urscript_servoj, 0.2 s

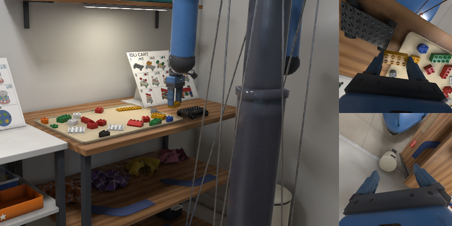R joints 20 -14 122 0 -108 0, 325 -303 145, 0 0 -100, 34 94 0, 94. L joints -18 1 94 0 -96 57, 422 104 75, -1 1 -100, -63 78 1, 62. Torso joints 845. Base. Camera -1282 786 487, 90 -35 -25, -35 -94 4
servoj([0.3441, -0.2485, 2.1243, 0.0002, -1.8770, -0.0008]) # right
rq_move(0) # right
servoj([-0.3189, 0.0137, 1.6473, -0.0063, -1.6686, 1.0022]) # left
rq_move(86) # left
set_torso([0.845])
set_base([0.000, 0.000, 0.0000])

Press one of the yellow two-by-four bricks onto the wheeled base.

servoj([0.3448, -0.2496, 2.1255, 0.0009, -1.8770, -0.0012]) # right
servoj([-0.4319, 0.0991, 1.5431, -0.0033, -1.6411, 0.9673]) # left
rq_move(112) # left
set_base([0.000, 0.000, -0.0002])
